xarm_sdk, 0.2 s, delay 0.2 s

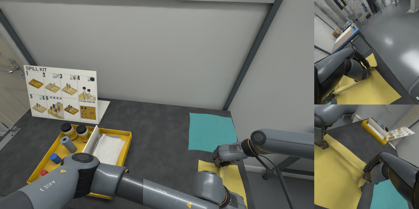R 373 -307 58, 2 -1 -100, 25 97 0, 0, tips 18 44 123, 25 60 123, 6 53 125, -13 53 121. L 202 -256 54, 0 -1 -100, 24 97 -1, 0, tips 19 -45 120, 25 -60 123, 6 -43 122, -13 -48 121. Base. Head -5 46. Camera 131 -7 703, 69 -6 -72, -8 -100 0
right.set_servo_cartesian([373.1, -307.4, 57.8, -179.9, 1.0, 165.5])
right.set_gripper_position(0)
right.move_thumb(18.0, 44.5, 122.8)
right.move_index(24.7, 59.9, 123.3)
right.move_middle(5.6, 53.1, 125.1)
right.move_ring(-13.1, 53.0, 121.4)
left.set_servo_cartesian([202.2, -256.0, 53.8, -179.6, 0.1, 165.8])
left.set_gripper_position(0)
left.move_thumb(18.8, -45.3, 120.2)
left.move_index(24.7, -59.8, 123.3)
left.move_middle(5.6, -43.5, 122.4)
left.move_ring(-12.6, -47.7, 121.1)
base.move(0.0, 0.0, 0.0)
head.move(-4.7, 45.9)

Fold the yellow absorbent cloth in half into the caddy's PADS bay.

right.set_servo_cartesian([372.7, -307.3, 80.1, -179.9, 1.0, 165.5])
right.move_thumb(18.8, 57.5, 117.5)
right.move_index(24.3, 57.1, 122.5)
right.move_middle(5.6, 46.7, 122.3)
right.move_ring(-12.7, 53.1, 121.3)
left.set_servo_cartesian([201.5, -255.3, 77.0, -179.6, 0.1, 165.8])
left.move_thumb(19.9, -58.5, 113.4)
left.move_index(23.6, -50.8, 120.0)
left.move_middle(5.6, -40.7, 120.9)
left.move_ring(-12.7, -47.6, 121.2)
head.move(-4.8, 45.9)
